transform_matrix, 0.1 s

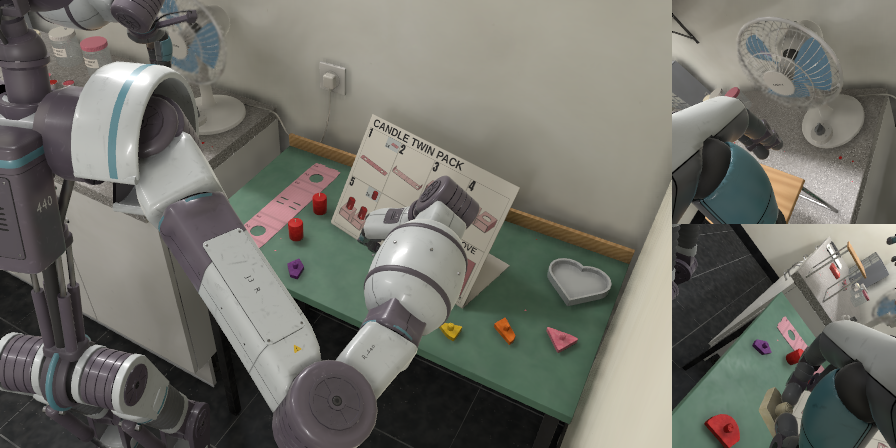R 238 -562 984, 33 -7 -94, 27 96 2, 1, tips 24 43 133, 28 73 135, 9 56 79. L 502 11 1185, 0 0 -100, -88 -48 0, 119, tips 21 14 152, 30 -130 154, 6 -130 154. Base. Camera -720 -657 1911, 73 16 -66, 21 -98 -1
right matrix: -0.905 0.269 0.331 0.238 0.260 0.963 -0.070 -0.562 -0.338 0.023 -0.941 0.984; gripper: 0.001; thumb: 0.024 0.043 0.133; index: 0.028 0.073 0.135; middle: 0.009 0.056 0.079
left matrix: 0.476 -0.879 -0.004 0.502 -0.879 -0.476 0.000 0.011 -0.002 0.004 -1.000 1.185; gripper: 0.119; thumb: 0.021 0.014 0.152; index: 0.030 -0.130 0.154; middle: 0.006 -0.130 0.154
base: 0.000 0.000 0.000

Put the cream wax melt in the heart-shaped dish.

right matrix: -0.839 0.440 0.320 0.223 0.419 0.898 -0.134 -0.606 -0.346 0.022 -0.938 1.006; thumb: 0.025 0.048 0.131; index: 0.028 0.069 0.133; middle: 0.009 0.056 0.080
left matrix: 0.476 -0.879 -0.002 0.502 -0.879 -0.476 0.001 0.011 -0.002 0.001 -1.000 1.186
